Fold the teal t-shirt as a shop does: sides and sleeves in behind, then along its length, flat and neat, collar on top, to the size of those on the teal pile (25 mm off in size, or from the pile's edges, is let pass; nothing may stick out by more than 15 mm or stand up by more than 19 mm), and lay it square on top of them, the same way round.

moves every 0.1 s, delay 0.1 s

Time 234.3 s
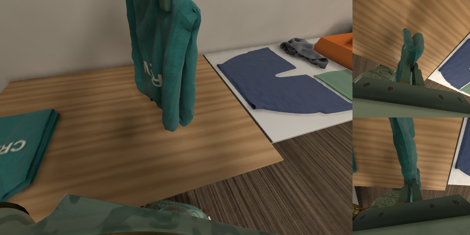C554 R498515316496599511585497553007e559491282 L478515348506600496585497553007e432489300 E509554

R506499493501491499500 L496498486500491499500
R506499492500491499500 L495498485500491499500
R506498493500491499500 L495499485501491499500
R505498493501491499500 L496499485501491499500
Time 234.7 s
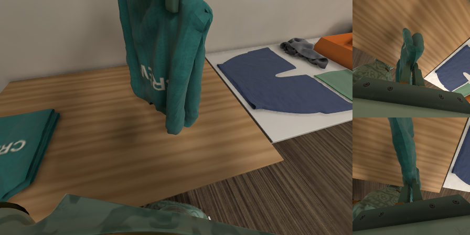C554 R500514313496599512576495564007e562490281 L476514342508600497577495564007e424490298 E509554

R505499493501490499500 L496499484501491499500
R505499493501490499500 L497499484500490499500
R505499493501491499500 L497499484500490499500e486507500
R505499493501491499500 L496499484501491499500
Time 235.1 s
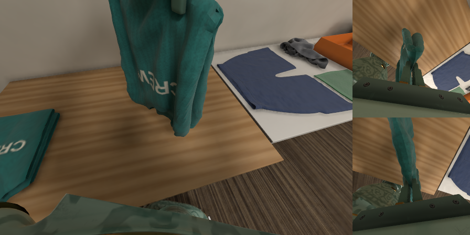C554 R502514310496599513567493574007e566490281 L474514335510599500567493574007e417491297 E509554

R505499494501490499500 L496499483501491499500
R505499493501490499500 L497499483501490499500
R505499493501490499500 L497499483501490499500
R504499494502490499500 L498499482501490499500
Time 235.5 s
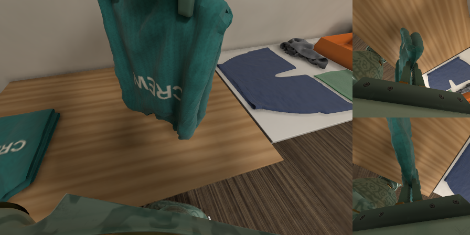C554 R505514307495599514555491583007e569490280 L473514329511599504555490583007e411494297 E509554

R504498494502490499500 L498499482501490500500
R504499493501490499500 L498499482501490500500
R504499494501490499500 L498499482501490499500
R503499495501491499500 L498500483501491499500
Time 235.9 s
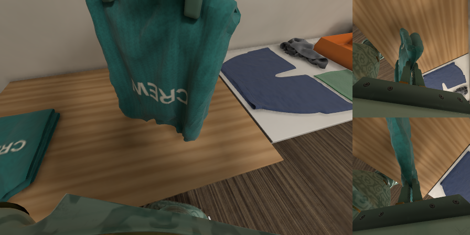C554 R506514305495599515542488590007e572489279 L472514321511599508542488590007e407495296 E509554

R502499495501492500500 L498500486501492500500
R502500495501493500500 L498499487501493500500
R503500496501494500500 L499499488501494500500
R502499497501495500500 L500499490501495499500
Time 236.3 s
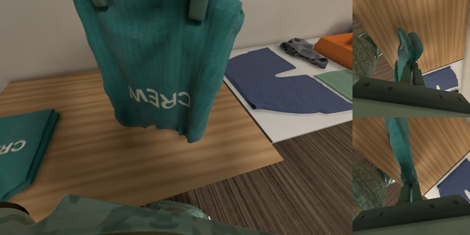C554 R507514303493598516531487594007e574489279 L471514315511599511532486594007e404496295 E509554

R501499497501496500500 L500499492500496500500
R500499498501497499500 L500500494500497500500
hold
R500499499500499500500
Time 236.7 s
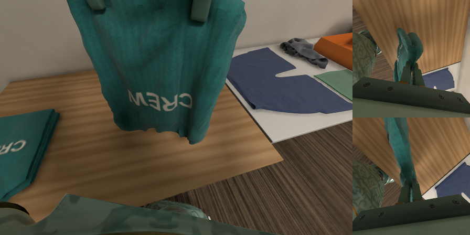C554 R508514303493598517526485595007e575489278 L471514312511599512526485595007e403496295 E509554

hold
L500499499
hold
hold
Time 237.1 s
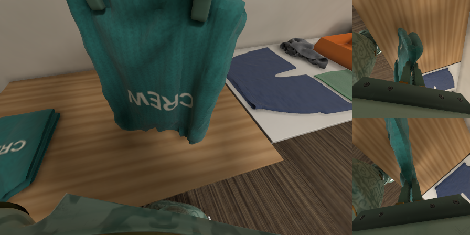C554 R508514303493598517526485596007e575489278 L471514312511599512526485595007e403496295 E509554

hold
L500499499
hold
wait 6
B499501501
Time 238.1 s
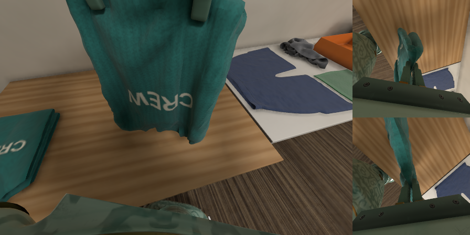C554 R508514303493598517526485596007e576489278 L471514312511599512526485595007e403496295 E509554

B498505503
B495510507
B492515511
B490520515
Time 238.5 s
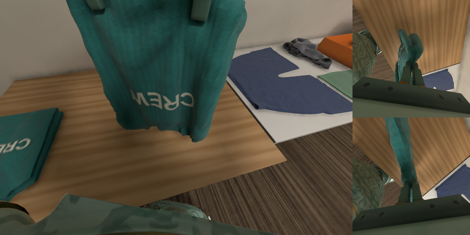C555 R508514303493598517526485596007e576489278 L471514312511599512526485595007e404496295 E509554

B488524519
B485528522
B483532524
B481535527
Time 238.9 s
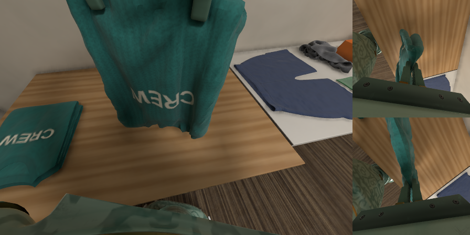C555 R508514303493598517526485596007e578489278 L471514312511599512526485595007e406496296 E509554

B479538530
B478541532
B477543533
B476545534
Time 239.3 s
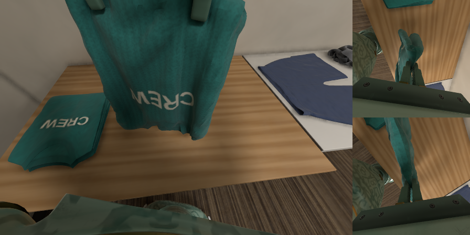C554 R508514303493598517526485596007e579489278 L471514312511599512526485595007e407496296 E509554

B475547536
B474547536
B474547536
B475546536
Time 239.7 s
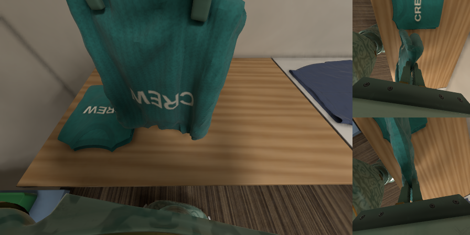C555 R508514303493598517526485596007e579489278 L471514312511599512526485595007e408496297 E509554

B476545535
B476544534
B477543533
B478540531
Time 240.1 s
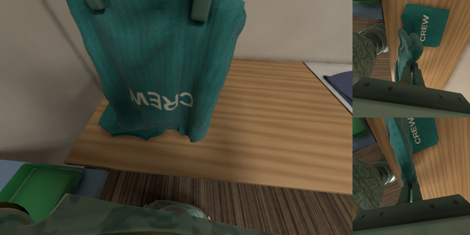C554 R508514303493598517526485596007e579489278 L471514312511599512526485595006e407496296 E509554

L501499499 B480537528
B482533526
B484530523
B486526520
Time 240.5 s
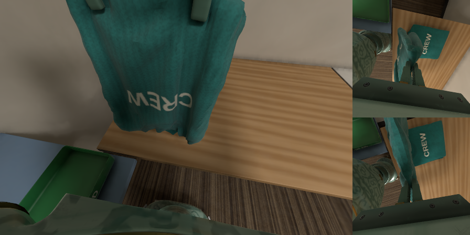C554 R508514303493598517526485596007e578489278 L471514312511599512526485595006e406496296 E509554

B489522517
B491518514
B494513509
B496507505
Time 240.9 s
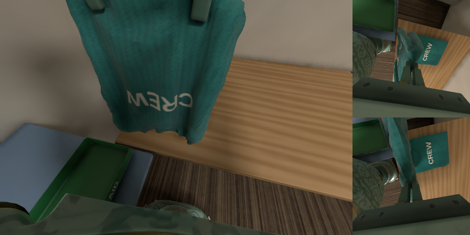C554 R508514303493598517526485596007e577489278 L471514312511599512526485595006e405496295 E509554

hold
hold
hold
hold
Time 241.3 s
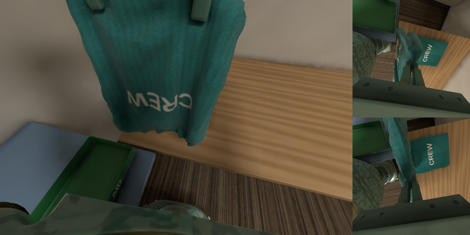C554 R508514303493598517526485596007e575489278 L471514312511599512526485595006e403496295 E509554

hold
hold
hold
hold
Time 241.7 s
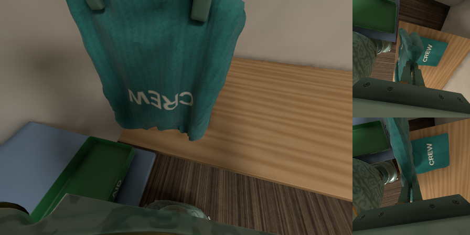C554 R508514303493598517526485596007e575489278 L471514312511599512526485595006e403496295 E509554

hold
hold
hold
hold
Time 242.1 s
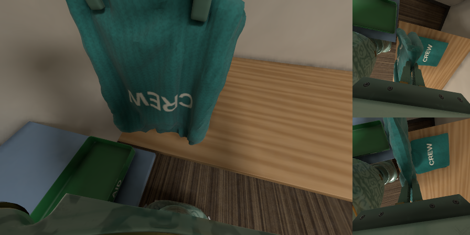C554 R508514303493598517526485596007e576489278 L471514312511599512526485595006e403496295 E509554

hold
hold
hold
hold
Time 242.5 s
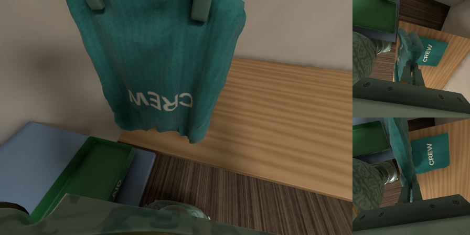C554 R508514303493598517526485596007e576489278 L471514312511599512526485595006e403496295 E509554

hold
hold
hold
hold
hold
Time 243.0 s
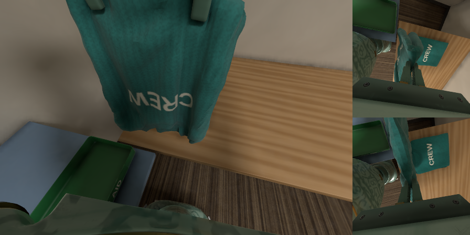C554 R508514303493598517526485596007e576489278 L471514312511599512526485595006e403496295 E509554

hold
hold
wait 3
R502501498 L502501498500499500500
R504503496500499499500 L504502496
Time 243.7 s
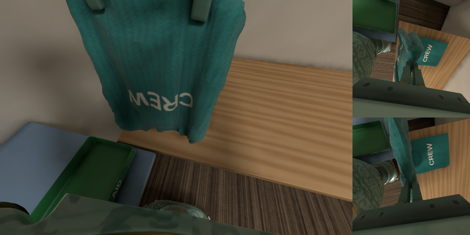C554 R508514303493598517526485596007e576489278 L471514312511599512526485595006e403496295 E509554

R506504495 L506504495500499499500
R507505494 L506506494
R507507494 L507508494
R508510494 L508509494
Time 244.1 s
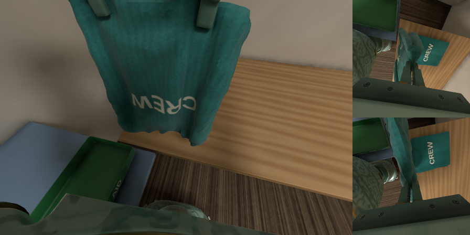C554 R510516301493598517525485596007e578490278 L473516311512599512525485596006e404498296 E509554

R507512496 L507511495
R506513497 L506514497
R504515499 L504516499
R503517501 L503517502
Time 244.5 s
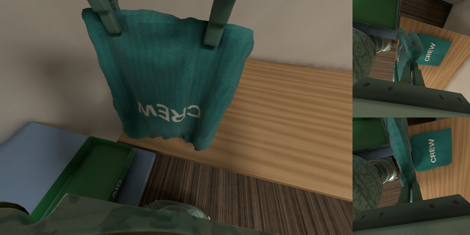C554 R513521299493598517525485596007e582494280 L476521309512599512525485596006e406501299 E509554

R503517503 L502516504
R502515505 L502515505
R502513508 L503513508
R503512511 L503512511
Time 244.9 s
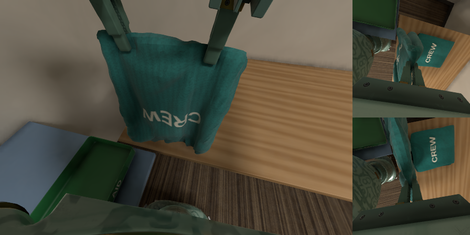C554 R514529301494598517525485596007e584499282 L477528310512599512525485596006e405505301 E509554

R504511514 L504511514
R504510515 L504510515
R504509515 L504509515
R504508515 L504507515
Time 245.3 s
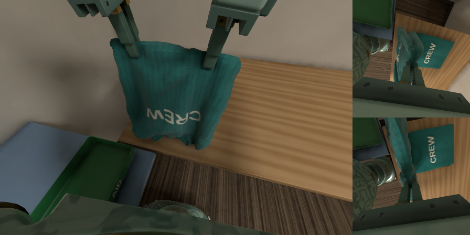C554 R516534307494598517525485596007e586502283 L479534316512599512525485596006e406508303 E509554

R504507515 L504506515
R504506515 L504506515
R504505515 L504506516
R504505516 L504505516
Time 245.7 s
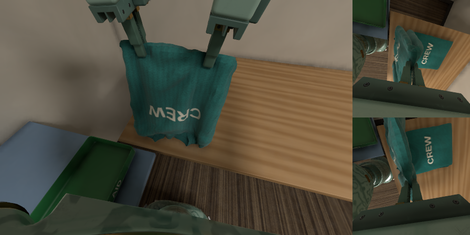C554 R517537313494598517525485596007e586504284 L481537323512599512525485596006e408510305 E509554

R504505516 L504504516
R504505517 L504504516
R504505516 L504505516
R504505515 L505506516
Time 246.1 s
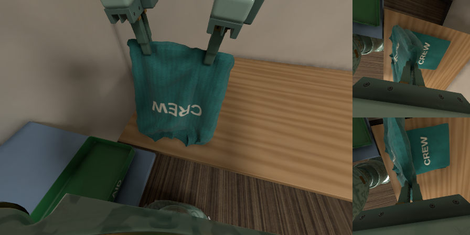C554 R519540321494598517525485596007e586506285 L482539330512599512525485596006e411511306 E509554

R503506515 L505506515
R503508515e499510505 L504507514
R503508514e500511505 L503508514
R504508514500500501500e500507503 L504509514500500500500
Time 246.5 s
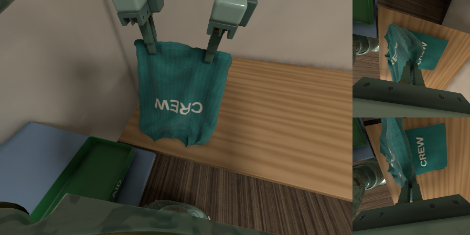C554 R521543328494598517525485596007e586509286 L484543337511599512525485596006e414513308 E509554

R504509514 L504509514
R504509514 L504508514
R503510513500500500500 L503509513499500500500
R503510513499500500500 L503510513
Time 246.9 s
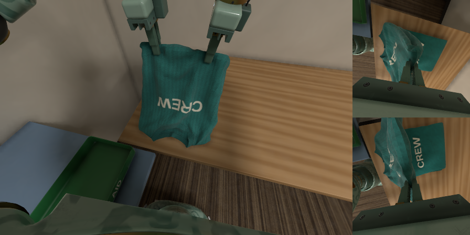C554 R523547334493598516525486596007e585511288 L486547344511599512525486596006e416515310 E509554

R503510512 L503510512
R503509510 L503509510500500500500
R502507508500500500500 L502507508
R501506506 L502506507
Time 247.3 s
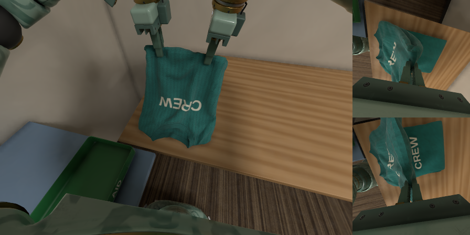C554 R524551339493599515525487596007e584514289 L487551349511599510526487596006e419517311 E509554

R501504505 L501504505500499500500
R501503503 L501503503
L501501501500500500500
hold
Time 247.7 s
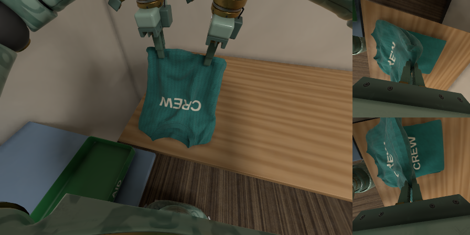C554 R525554342493599515525487596007e583515290 L488554351511599510525488596006e421518312 E509554

hold
hold
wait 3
R500499500499500501500
hold
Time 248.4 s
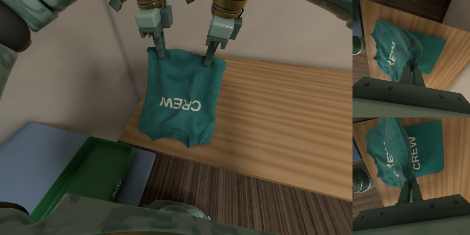C554 R525554342493599515525487596007e583515290 L488554352511599510525488596006e421518312 E509554

R500500499500500500500
hold
hold
hold
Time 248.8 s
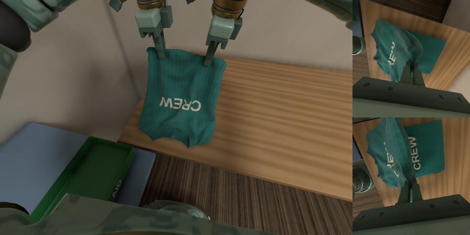C554 R525554342492599514525488596007e583516290 L488554352511599510525488596006e421518312 E509554

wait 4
R499499497 L499499497 B502500500
R499499495 L499499495 B504500500
R499499494 L499500494 B506499500
R498499492 L498500492 B507499500
R498499490 L498499490 B509499500
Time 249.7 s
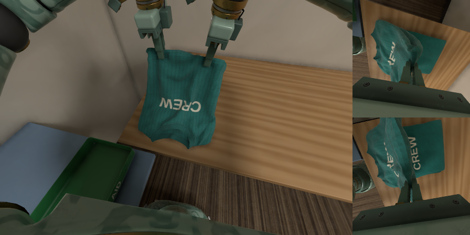C554 R525554340492599514525488596007e584516290 L488554350511599510525488596006e420518312 E509554

R497499489 L497499489 B511499500
R497500488 L497500488 B512499500
R498500487 L497500487 B513499500
R497499485 L497499486 B514499500
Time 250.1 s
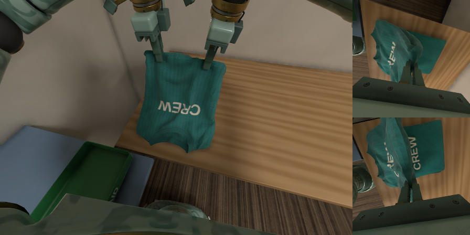C554 R523554336492599515525488596007e586515289 L487554346511599510525488596006e417519311 E509554

R496499484 L497499485 B515499501
R497500484 L496500484 B516499501
R497500484 L495500483 B516499500
R497499484 L496499483 B516498500
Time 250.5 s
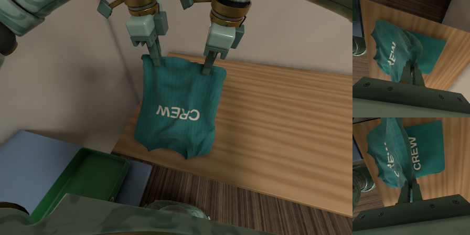C554 R522554330492599515525488596007e588516288 L485554339511599510525487596006e414519310 E509554

R496499483 L497499483 B516498500
R496499483 L497499484 B516499500
R496499484 L496500484 B516499500
R496499485 L495499484 B516499500
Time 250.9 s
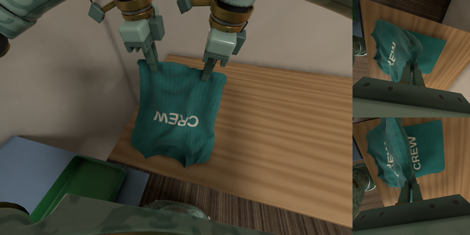C554 R520554323492599515525488596007e589515288 L483554333511599510525488596006e410520309 E509554

R497499485e500503501 L497499485 B515499500
R498500486 L497499486 B514499500
R498500487 L497500488 B512499501
R497499488 L497499489 B511499500
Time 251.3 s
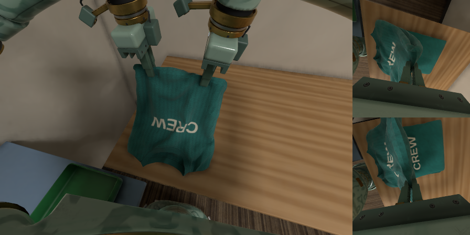C554 R519554317492599515525488596007e589516287 L482554326511599510525488596006e408520308 E509554

R497499489 L497499489 B510499500
R498499491 L498499491 B508499500
R499499494 L499500493 B506499500
R499499495 L499499494500500501500 B505499500
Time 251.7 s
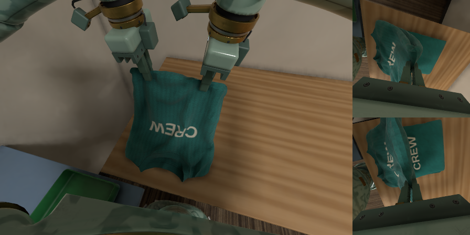C554 R518554312492599514525488596007e590516287 L481554322511599510525488596006e406520307 E509554

R499499496
R500500498
L500500499
hold
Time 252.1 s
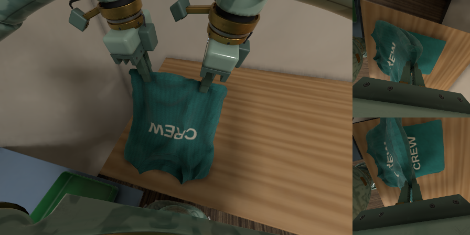C555 R517554311492599514525488596007e589516287 L481554321510599510525488596006e406520307 E509554

hold
hold
hold
hold
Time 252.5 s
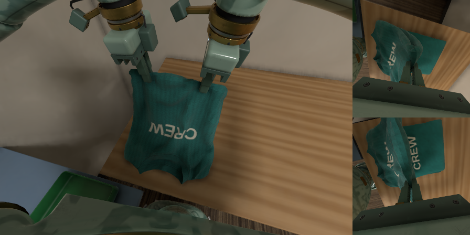C554 R517554311492599514525488596007e590516287 L481554321510599510525488596006e406520307 E509554

hold
R501501502 L501501502
R501503505 L501504505
R502506508499500500500 L502506508499500500500
R502508510 L503507510
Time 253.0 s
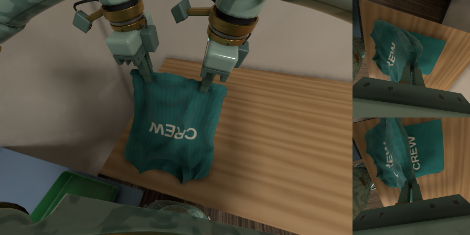C554 R518555313492599514525488596007e590516288 L481555323510599509525488596006e406521308 E509554

R503510513499500500500 L504510513499500500500
R504512516 L504512516499500500500
R504514518499500501500 L504514518499499500500
R504515519498500501500 L504515519499500500500
